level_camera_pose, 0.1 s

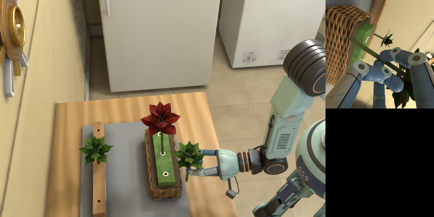R 88 1005 677, -97 22 0, -22 -97 12, 14, tips 0 25 102, 9 3 141, -9 3 141. Base. Camera 1134, 1 74 68, 100 -1 0
R522751419403522500478403512014t500500500i500500500m500500500 B500500500

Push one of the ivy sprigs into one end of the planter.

R523755430403523502478404515000i495499497m506499497
